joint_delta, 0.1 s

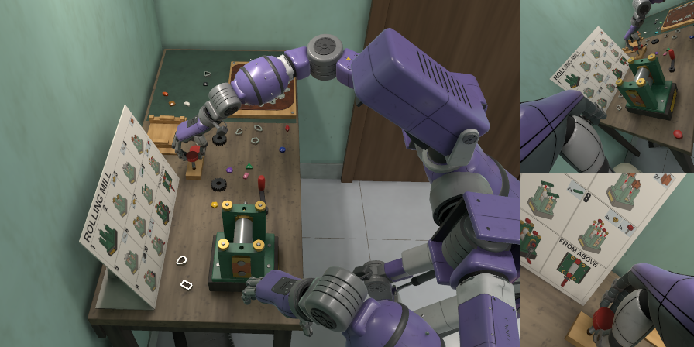R joints 130 42 -110 71 76 -44 40, 703 -263 79, 1 0 -100, 100 0 1, 28, tips 15 26 124, 23 68 125, 6 69 125, -10 41 57. L joints 133 84 -72 113 107 -78 -7, 448 310 272, 0 0 -100, -77 64 0, 96, tips 15 12 123, 21 -106 124, 4 -106 125, -13 -107 122. Torso joints 315. Base. Camera 471 720 1095, 2 -67 -74, -100 -3 -1

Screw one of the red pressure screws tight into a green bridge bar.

R540509511560488446539485t501513497i499494498m500494498r500500500 L500500500500500500500500 B500500500
